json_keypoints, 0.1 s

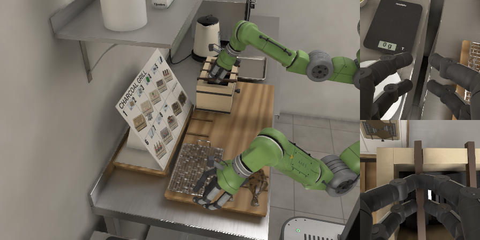R 643 -203 1090, 46 -9 -88, 0 -99 11, 0, tips 18 -6 141, 18 3 142, -18 10 146, -18 -9 147. L 568 429 1087, 63 14 -77, 21 -98 0, 17, tips 18 17 147, 18 -16 147, -18 -16 147, -18 16 147. Base. Camera 459 1047 1866, 20 -75 -62, -97 -24 -2
{"right": {"points": [588.2, -191.8, 1196.5, 643.1, -193.3, 1089.3, 643.1, -213.2, 1091.5], "thumb": [18.4, -5.9, 141.2], "index": [18.4, 3.3, 142.0], "middle": [-18.4, 9.9, 146.1], "ring": [-18.4, -9.1, 146.5]}, "left": {"points": [492.6, 413.2, 1179.3, 572.0, 411.3, 1087.4, 564.2, 447.5, 1087.4], "thumb": [18.4, 16.7, 146.5], "index": [18.4, -16.3, 146.7], "middle": [-18.4, -16.3, 146.7], "ring": [-18.4, 16.3, 146.7]}, "base": [0.0, 0.0, 0.000]}

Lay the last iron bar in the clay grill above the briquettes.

{"right": {"points": [588.2, -190.8, 1194.3, 643.0, -192.4, 1087.0, 643.0, -212.2, 1089.2], "thumb": [18.4, 22.1, 119.7], "index": [18.4, -35.2, 105.6], "middle": [-18.4, -39.1, 102.6], "ring": [-18.4, 40.4, 101.5]}, "left": {"points": [492.3, 413.3, 1179.2, 571.7, 411.4, 1087.3, 563.9, 447.9, 1087.4], "thumb": [18.4, 16.8, 146.5], "index": [18.4, -16.7, 146.8], "middle": [-18.4, -16.7, 146.8], "ring": [-18.4, 16.6, 146.8]}}
